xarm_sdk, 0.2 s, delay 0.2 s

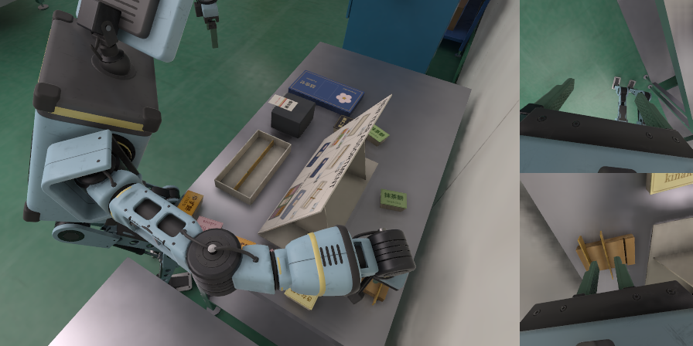R 613 -549 920, 15 14 -98, -70 71 -1, 28. L 404 343 1048, 0 1 -100, -1 -100 -1, 110. Base. Camera 300 -752 1677, 15 58 -80, 97 -25 0
right.set_servo_cartesian([612.9, -549.4, 919.9, -179.7, 11.9, -135.2])
right.set_gripper_position(220)
left.set_servo_cartesian([403.8, 342.6, 1048.4, -179.7, 0.1, -0.3])
left.set_gripper_position(850)
base.move(0.0, 0.0, 0.0)

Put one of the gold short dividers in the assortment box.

right.set_servo_cartesian([612.9, -548.9, 912.2, -179.6, 11.9, -135.1])
left.set_servo_cartesian([403.8, 342.6, 1048.0, -179.7, 0.1, -0.3])
base.move(0.0, 0.1, 0.0)
